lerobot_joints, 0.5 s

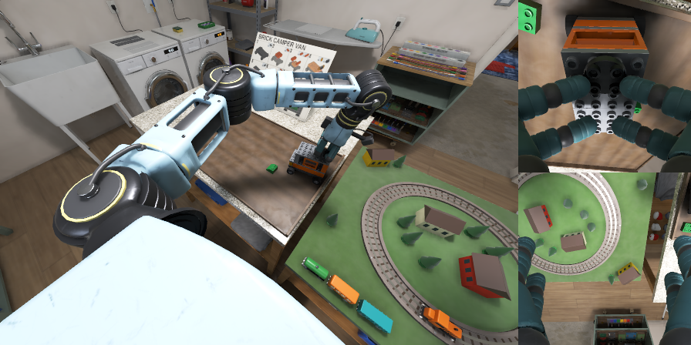R joints 132 6 -121 30 -48 115 111, 546 -166 1300, 0 0 -100, 0 100 0, 112, tips 19 -66 131, 19 66 131, -19 66 131, -19 -66 131. L joints 94 23 -93 74 -92 99 -117, 541 147 998, -4 20 -98, -97 -23 0, 20, tips 19 18 109, 19 -18 109, -19 -14 107, -19 14 107. Torso joints 717. Base. Head 40 53. Camera 112 48 1409, 46 39 -80, 64 -76 0
{"right_j1.pos": 132.0, "right_j2.pos": 6.4, "right_j3.pos": -121.0, "right_j4.pos": 29.8, "right_j5.pos": -48.1, "right_j6.pos": 114.7, "right_j7.pos": 111.0, "right_grip.pos": 100, "right_thumb_x.pos": 18.6, "right_thumb_y.pos": -65.9, "right_thumb_z.pos": 131.1, "right_index_x.pos": 18.6, "right_index_y.pos": 65.7, "right_index_z.pos": 131.2, "right_middle_x.pos": -18.6, "right_middle_y.pos": 65.7, "right_middle_z.pos": 131.2, "right_ring_x.pos": -18.6, "right_ring_y.pos": -65.7, "right_ring_z.pos": 131.2, "left_j1.pos": 93.5, "left_j2.pos": 23.5, "left_j3.pos": -93.5, "left_j4.pos": 74.2, "left_j5.pos": -92.0, "left_j6.pos": 99.4, "left_j7.pos": -116.6, "left_grip.pos": 18, "left_thumb_x.pos": 18.6, "left_thumb_y.pos": 18.2, "left_thumb_z.pos": 109.0, "left_index_x.pos": 18.6, "left_index_y.pos": -17.9, "left_index_z.pos": 109.0, "left_middle_x.pos": -18.6, "left_middle_y.pos": -13.8, "left_middle_z.pos": 107.5, "left_ring_x.pos": -18.6, "left_ring_y.pos": 13.7, "left_ring_z.pos": 107.3, "t1.pos": 717.0, "forward.pos": 0.0, "left.pos": 0.0, "turn_left.pos": 0.0, "pan.pos": 40.1, "tilt.pos": 52.6}

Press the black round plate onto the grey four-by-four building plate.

{"right_j1.pos": 131.6, "right_j2.pos": 5.9, "right_j3.pos": -121.1, "right_j4.pos": 28.6, "right_j5.pos": -48.3, "right_j6.pos": 115.0, "right_j7.pos": 110.5, "right_grip.pos": 100, "right_thumb_x.pos": 18.6, "right_thumb_y.pos": -65.8, "right_thumb_z.pos": 131.2, "right_index_x.pos": 18.6, "right_index_y.pos": 65.7, "right_index_z.pos": 131.2, "right_middle_x.pos": -18.6, "right_middle_y.pos": 65.7, "right_middle_z.pos": 131.2, "right_ring_x.pos": -18.6, "right_ring_y.pos": -65.7, "right_ring_z.pos": 131.2, "left_j1.pos": 92.3, "left_j2.pos": 23.2, "left_j3.pos": -94.1, "left_j4.pos": 73.3, "left_j5.pos": -92.8, "left_j6.pos": 98.1, "left_j7.pos": -117.1, "left_grip.pos": 5, "left_thumb_x.pos": 18.6, "left_thumb_y.pos": 16.1, "left_thumb_z.pos": 108.0, "left_index_x.pos": 18.6, "left_index_y.pos": -12.9, "left_index_z.pos": 105.8, "left_middle_x.pos": -18.6, "left_middle_y.pos": -13.9, "left_middle_z.pos": 107.4, "left_ring_x.pos": -18.6, "left_ring_y.pos": 14.8, "left_ring_z.pos": 108.2, "t1.pos": 716.8, "forward.pos": 0.1, "left.pos": 0.0, "turn_left.pos": 0.0, "pan.pos": 40.1, "tilt.pos": 52.6}
